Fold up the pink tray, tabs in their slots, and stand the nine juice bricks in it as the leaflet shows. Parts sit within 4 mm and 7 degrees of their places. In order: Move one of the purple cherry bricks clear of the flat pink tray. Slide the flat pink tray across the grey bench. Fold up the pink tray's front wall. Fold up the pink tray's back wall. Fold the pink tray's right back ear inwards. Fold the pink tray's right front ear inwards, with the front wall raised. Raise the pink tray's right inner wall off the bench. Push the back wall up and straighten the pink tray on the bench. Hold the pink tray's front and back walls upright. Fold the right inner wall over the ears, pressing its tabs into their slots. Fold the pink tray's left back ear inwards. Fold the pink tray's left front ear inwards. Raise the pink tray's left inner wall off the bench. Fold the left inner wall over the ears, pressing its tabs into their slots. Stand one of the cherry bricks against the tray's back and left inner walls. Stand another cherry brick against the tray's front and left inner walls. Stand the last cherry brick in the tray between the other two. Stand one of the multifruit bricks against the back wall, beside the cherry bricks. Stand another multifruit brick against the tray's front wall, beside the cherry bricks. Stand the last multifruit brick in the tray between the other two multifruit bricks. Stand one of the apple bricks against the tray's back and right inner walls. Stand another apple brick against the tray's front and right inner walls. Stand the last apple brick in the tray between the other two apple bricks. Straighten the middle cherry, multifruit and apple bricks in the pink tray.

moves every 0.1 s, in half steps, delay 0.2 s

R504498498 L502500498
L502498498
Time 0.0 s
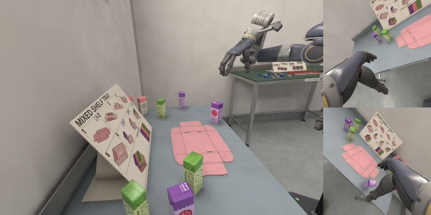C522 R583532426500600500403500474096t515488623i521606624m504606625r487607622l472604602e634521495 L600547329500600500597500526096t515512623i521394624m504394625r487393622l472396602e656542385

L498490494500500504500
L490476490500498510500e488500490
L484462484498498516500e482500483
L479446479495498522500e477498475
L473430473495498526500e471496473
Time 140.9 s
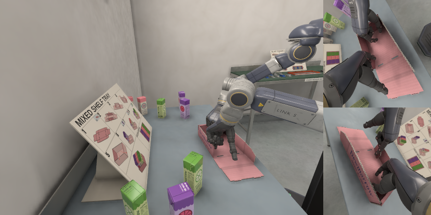C522 R558599402501600500424501435015t515524625i516565625m507543574r490540566l479539560e618562484 L550592366499595469523470407071t515512623i516394623m506457575r490460566l478461559e615556316

Ri500503501 L536474477502466492500i499504501
Rt501492501i500503501 L528470478502468492500i499502501
Ri499504501 L522462484500474494500i500498500
L518450490498484496500i500496499e494480486
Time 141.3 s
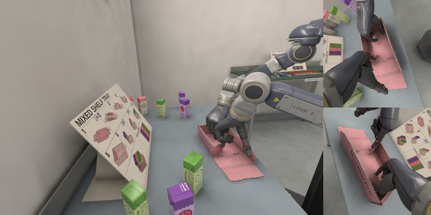C522 R558599402500600500424500435016t515525625i516567625m507543574r490540566l479539560e618562484 L558586361508595471539470413069t515512623i515398624m506457575r490460566l478461559e619557312

Rt501492501i499505501 L530456492494488502500e502486482
Ri499506501 L554480493490488508500e524510478
Rt501492501 L580498491488488514500
Ri499507501 L600502492484486520500
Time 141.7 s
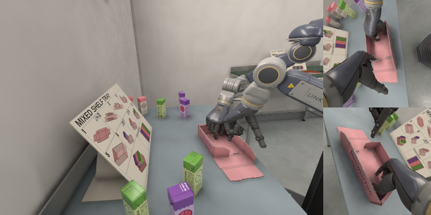C522 R558599402500600500424500435016t515524624i515567625m507543574r490540566l479539560e619562484 L565577359512594470550468420070t515512623i515397625m506457575r490460566l478461559e619555308

Ri499508501 L598502491484486520500e549514463
L576502493488488516500e533482452
Ri499508501 L552504495490492510500e519472460
Rt501491502i499509501 L532502496494496506500e508478476
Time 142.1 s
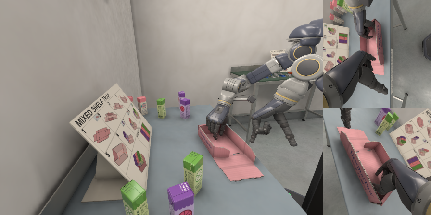C522 R558599402500600500424500435016t515524624i515567625m507543574r490540566l479539560e619562484 L585577356502592460563468429070t515512623i515398625m506457575r490460566l478461559e630561301

L518502498498498502500e504488486
Ri499509501 L508502500498498500500
Ri499508501
hold
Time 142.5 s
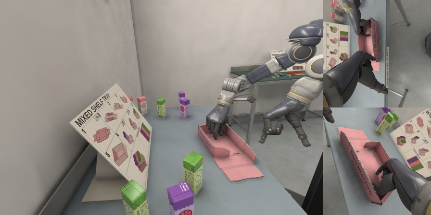C522 R558599402500600500424500435017t515525624i515569625m507543574r490540566l479539560e619562484 L591578355499590457567468432070t515512623i515398625m506457575r490460566l478461559e633557295

Rt501490501
hold
Ri499506501
L500500502
L500500504
hold
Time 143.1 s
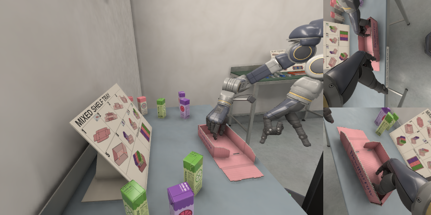C522 R558599402500600500424500435018t515524624i515570625m507543574r490540566l479539560e619562484 L592578355499590456567468433070t515512623i515398625m506457575r490460566l478461559e633557295

Rt502491502
hold
hold
hold
Ri499505501
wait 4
Ri499505501
hold
hold
Rt502491501
hold
